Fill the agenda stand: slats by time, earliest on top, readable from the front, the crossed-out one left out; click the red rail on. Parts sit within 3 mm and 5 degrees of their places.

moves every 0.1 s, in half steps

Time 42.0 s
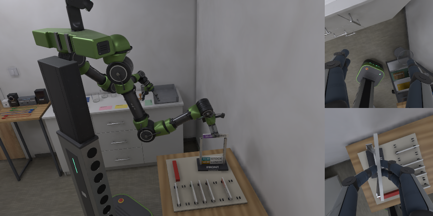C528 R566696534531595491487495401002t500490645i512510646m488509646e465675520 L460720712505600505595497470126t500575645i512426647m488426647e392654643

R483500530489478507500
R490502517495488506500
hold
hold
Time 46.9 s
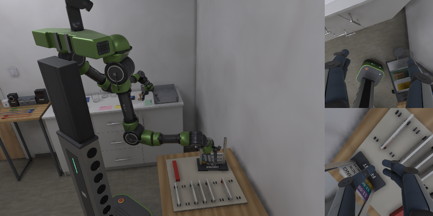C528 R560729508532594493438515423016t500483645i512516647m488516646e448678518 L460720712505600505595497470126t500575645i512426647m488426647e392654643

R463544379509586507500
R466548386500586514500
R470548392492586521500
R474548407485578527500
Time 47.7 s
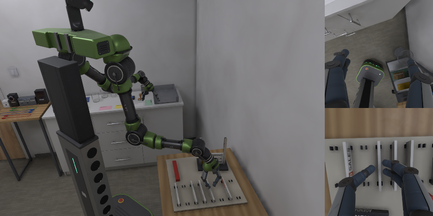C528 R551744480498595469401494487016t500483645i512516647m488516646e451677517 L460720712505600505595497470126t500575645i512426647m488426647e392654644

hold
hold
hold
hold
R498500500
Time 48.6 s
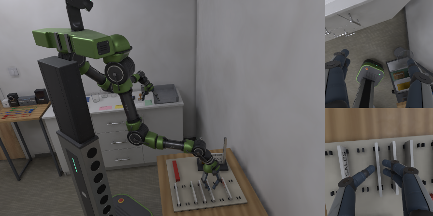C528 R551746480495594467401491491016t500483645i512516647m488516646e453677517 L460720712505600505595497470126t500575645i512426647m488426647e392654644

R498526504
R498532502
R498532500
R498528500
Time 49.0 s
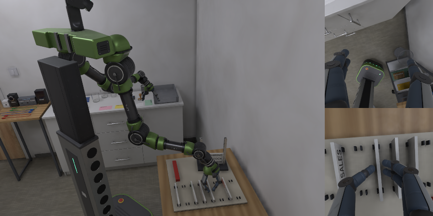C528 R551751480494594467401491491016t500483645i512516647m488516646e454677517 L460720712505600505595497470126t500575645i512426647m488426647e392654644

R498520500
R498512500
hold
hold
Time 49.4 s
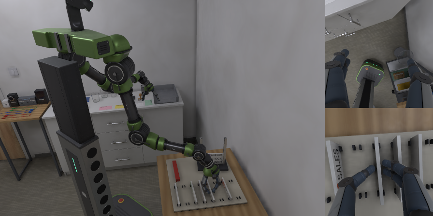C528 R551753480494594467401491491016t500483645i512516647m488516646e455677516 L460720712505600505595497470126t500575645i512426647m488426647e392654643

hold
Rt500503500i500496500m500496500
Rt500504500i500495500m500495500
hold
Rt500504500i500495500m500495500
Rt500504500i500495500m500495500
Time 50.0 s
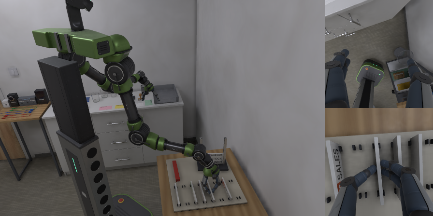C528 R551753480494594467401491491007t500487645i512511647m488511647e455677516 L460720712505600505595497470126t500575645i512426647m488426647e392654643

Rt500504500i500495500m500495500
Rt500502499i500498499m500498499
Rt500508496i500494497m500494497
Rt500514493i500489495m500490495
Rt500515492i500488494m500488494
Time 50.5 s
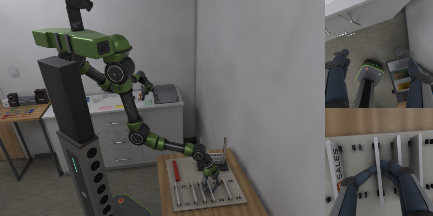C528 R551753480494594467401491491003t500489645i512509647m488509646e455677516 L460720712505600505595497470126t500575645i512426647m488426647e392654643

R498496498t500515493
R498476500
R500452502502498498500t500514494i500488495
R501418510507488493500
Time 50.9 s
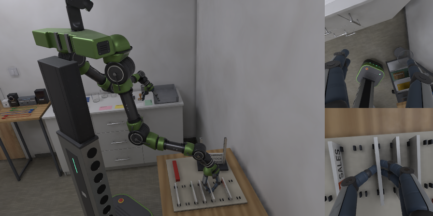C528 R551751480494594467401491491002t500489644i512509646m488509646e454677517 L460720712505600505595497470126t500575645i512426647m488426647e392654644

R503392525514474485500
R507378545519454478500
R513374564523438472500
R517378578519426470500
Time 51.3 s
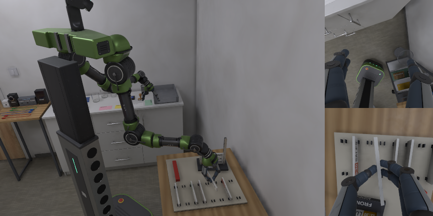C528 R552734486509596475404502472002t500489644i512509646m488509646e447678518 L460720712505600505595497470126t500575645i512426647m488426647e392654643

R522380591513420471500
R527386600505418476500
R528390606498416484500
R530394610489416489500
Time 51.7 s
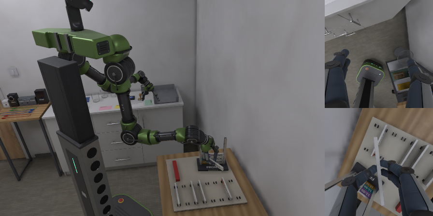C528 R557716501530595488426515435002t500489644i512509646m488509646e445678519 L460720712505600505595497470126t500575645i512426647m488426647e392654644

R532398612483418494500
R531406618476418497500
R529418620473422503500
R523436615472428503500
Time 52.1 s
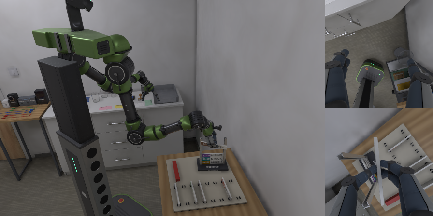C528 R562701520537593492462507408002t500489644i512509646m488509646e454677518 L460720712505600505595497470126t500575645i512426647m488426647e392654644

R518456607471438505500
R513480584477452504500
R507494563484466502500
R502502538490480501500
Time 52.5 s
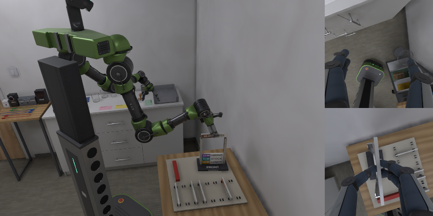C528 R565696534537592490490493401002t500489644i512509646m488509646e462676520 L460720712505600505595497470126t500575645i512426647m488426647e392654643

R500502520
R499502508
R498500502500498500500
hold
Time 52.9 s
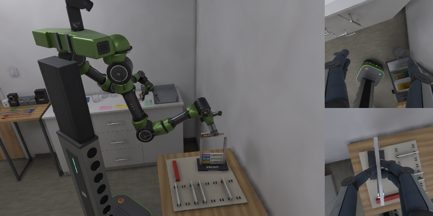C528 R566696537538592490495491401002t500489644i512509646m488509646e463675521 L460720712505600505595497470126t500575645i512426647m488426647e392654643

hold
hold
R496506498500502500500
R496514498
R496520498
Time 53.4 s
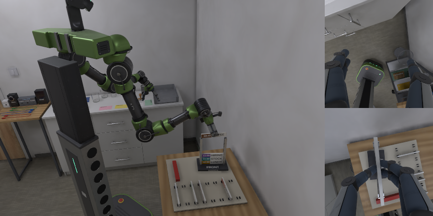C528 R565698537537592489494491401002t500489644i512509646m488509646e463675521 L460720712505600505595497470126t500575645i512426647m488426647e392654643

R494522499500502500500
R494524499
R492526499500500502500
R496526500500500504500
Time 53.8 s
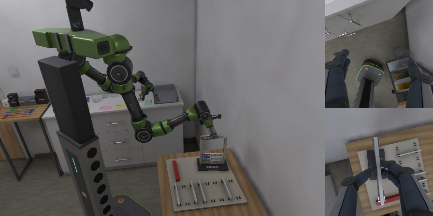C528 R565702537537592489494491401002t500489644i512509646m488509646e461676521 L460720712505600505595497470126t500575645i512426647m488426647e392654643

R500530500499500508500
R500546500499500508500
R500564500501500508500
R500588498
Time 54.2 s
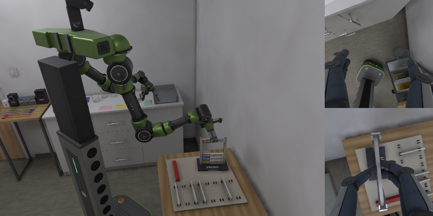C528 R565710537533594489494490401002t500489644i512509646m488509646e462676521 L460720712505600505595497470126t500575645i512426647m488426647e392654643

R498604498
R496606500
R496594500500500500500
R496566500
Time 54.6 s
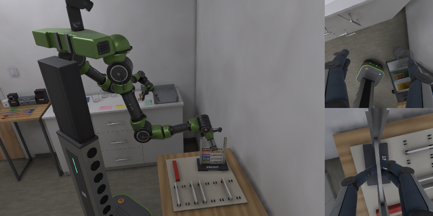C528 R565726537532594489494491401002t500489644i512509646m488509646e460676521 L460720712505600505595497470126t500575645i512426647m488426647e392654643

R498538500
R498516500
hold
hold
hold
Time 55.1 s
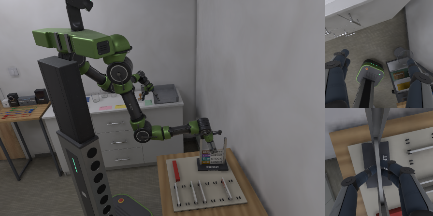C528 R565729537532594489494491401003t500489644i512510647m488509646e460676521 L460720712505600505595497470126t500575645i512426647m488426647e392654643

Rt500507497i500493497m500494497
Rt500499500i500499500m500499500
Rt500498500i500502500m500501500
Rt500497500i500503500m500503500
Rt500497500i500504500m500504500
hold
Ri500504500m500504500
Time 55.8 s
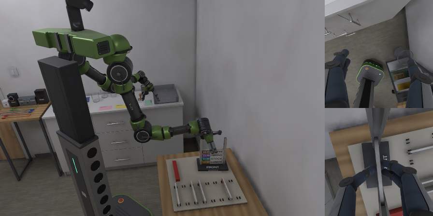C528 R565729537532594489494491401011t500485645i512514647m488513646e460676521 L460720712505600505595497470126t500575645i512426647m488426647e392654643

R498498498
R498486498t500499501
R498466498
R491448487502506498500t500499501
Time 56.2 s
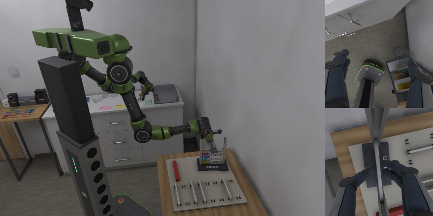C528 R565727537532594489494491401014t500484645i512516647m488515646e460676521 L460720712505600505595497470126t500575645i512426647m488426647e392654643

R482438466508518497500t500499500m500501500
R463452436517536496500
R442476407525552493500
R422502391527564491500
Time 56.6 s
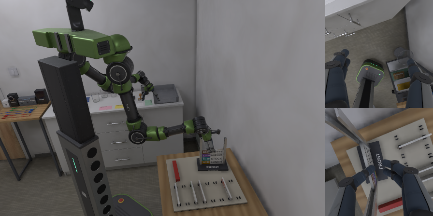C528 R560720527533594492475500403016t500483645i512516647m488516646e453677519 L460720712505600505595497470126t500575645i512426647m488426647e392654643

R406520385525570491500
R396530388523572492500
R389536393519570496500
R385540397516570500500
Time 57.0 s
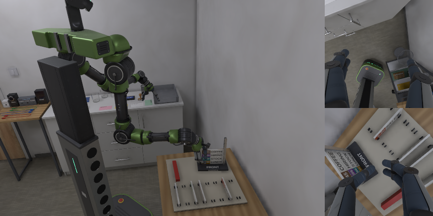C528 R544725510533594491441513420016t500483645i512516647m488516646e434678522 L459720712505600505595497470126t500575645i512426647m488426647e392654643

R384542399513570506500
R384544401513570513500
R384546403512570519500
R388548405509568527500
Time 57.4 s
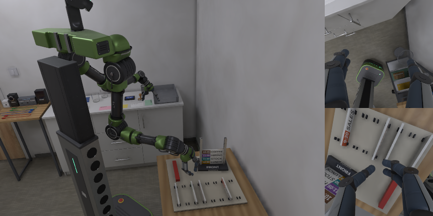C528 R525732494523597488415514449016t500483645i512516647m488516646e421675529 L459720712505600505595497470126t500575645i512426647m488426647e392654644

R390550407506566533500
R401550417504562539500
R414548426502556540500
R432546440500544536500
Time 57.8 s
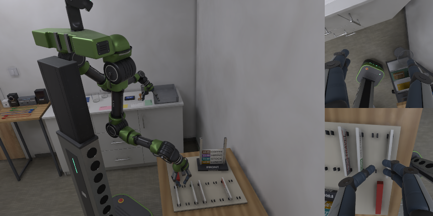C528 R509740482499599488402497480016t500483645i512516647m488516646e421675533 L460720712505600505595497470126t500575645i512426647m488426647e392654644

R451546456501532528500
R467538472500520520500
hold
hold
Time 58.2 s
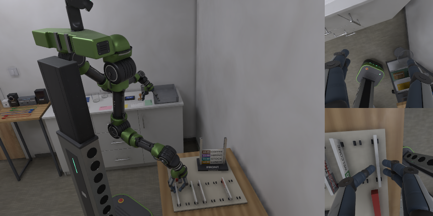C528 R504745477487599489401486491016t500483645i512516647m488516646e425676532 L460720712505600505595497470126t500575645i512426647m488426647e392654644

hold
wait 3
R500500498
R500502496
hold
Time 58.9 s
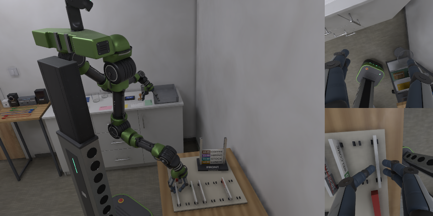C528 R504746477487598488401486491016t500483645i512516647m488516646e425676532 L460720712505600505595497470126t500575645i512426647m488426647e392654644

hold
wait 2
R498500502
R499504506
R499514506
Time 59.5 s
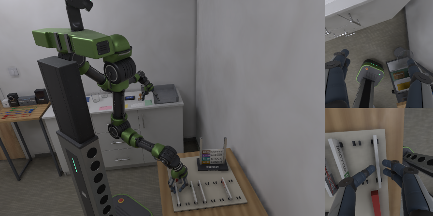C528 R504746477487598488401486491016t500483645i512516647m488516646e425676532 L460720712505600505595497470126t500575645i512426647m488426647e392654644

R500526504
R498534500
R498534498
R498530498
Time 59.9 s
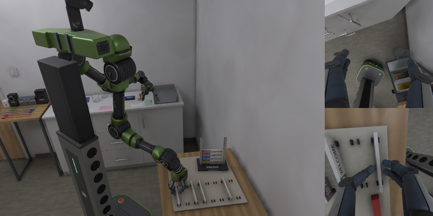C528 R504751478487598488401486491016t500483645i512516647m488516646e425676531 L460720712505600505595497470126t500575645i512426647m488426647e392654644

R498522498
R498514500
hold
hold
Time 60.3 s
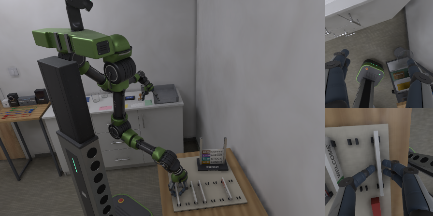C528 R504753478487598488401486491016t500483645i512516647m488516646e426676531 L460720712505600505595497470126t500575645i512426647m488426647e392654644

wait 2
Rt500505500i500495500m500496500
hold
Ri500495500m500496500
Rt500505500i500495500m500496500
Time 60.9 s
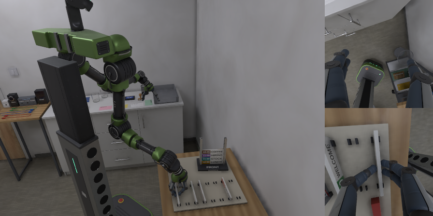C528 R504753478487598488401486491008t500487645i512512647m488513646e426676531 L460720712505600505595497470126t500575645i512426647m488426647e392654644

Rt500505500i500495500m500496500
Rt500499500i500499500m500496500
Rt500502499i500498499m500499500
Rt500507497i500493497m500496498
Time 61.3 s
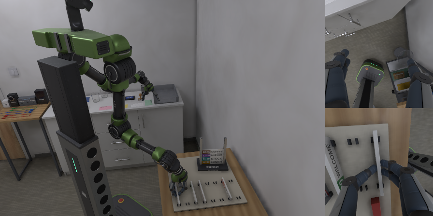C528 R504753478487598488401486491006t500488646i512511647m488511647e426676531 L460720712505600505595497470126t500575645i512426647m488426647e392654644

Rt500514493i500489495m500492496
Rt500517492i500487494m500489495
R500488498
R498470498t500515493
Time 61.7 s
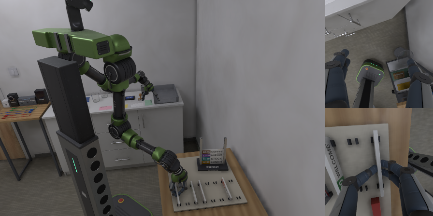C528 R504753478487598488401486491002t500490645i512510647m488510646e426676531 L460720712505600505595497470126t500575645i512426647m488426647e392654644

R504442502500496496500
R513414511499488488500m500489495
R529394527500476478500
R547386544499462470500
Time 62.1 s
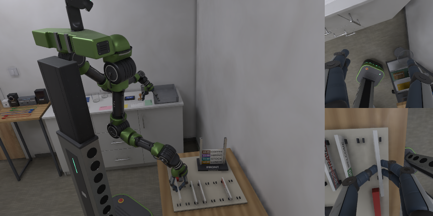C528 R506742479492599488401491486002t500490645i512510647m488510646e423675533 L460720712505600505595497470126t500575645i512426647m488426647e392654644

R562388559498450464500
R573396568494442463500
R580402575494438465500
R586406578491436471500
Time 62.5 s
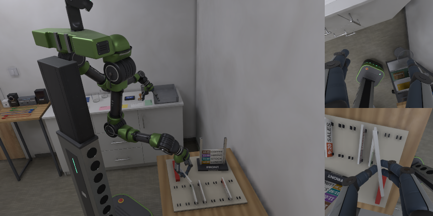C528 R517725489515598486409508459002t500490645i512510647m488510646e419674533 L459720712505600505595497470126t500575645i512426647m488426647e392654644

R590408580491436477500
R591410583490436483500
R593414585489436491500
R595416587486436496500
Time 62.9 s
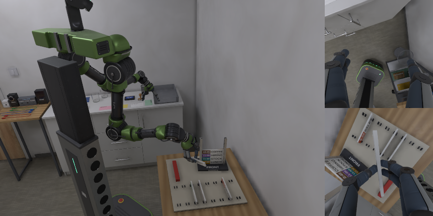C528 R532711502530595488430513430002t500490645i512510647m488510646e424676527 L460720712505600505595497470126t500575645i512426647m488426647e392654644

R597420589485436504500
R598422593483436510500
R598432597482438518500
R593442603481440522500
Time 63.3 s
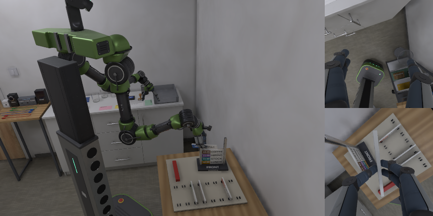C528 R548699517530595489458503409002t500490645i512510647m488510646e444678519 L460720712505600505595497470126t500575645i512426647m488426647e392654644

R585458600481444524500
R572474595483450526500
R556492579485460523500
R538506561490472517500
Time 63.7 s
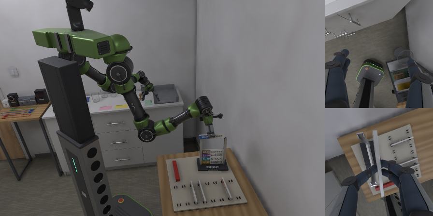C528 R560695532520597487486489402002t500490645i512510647m488510646e468674520 L460720712505600505595497470126t500575645i512426647m488426647e392654643

R522512539493482511500
R510510521
hold
R500502502500498500500
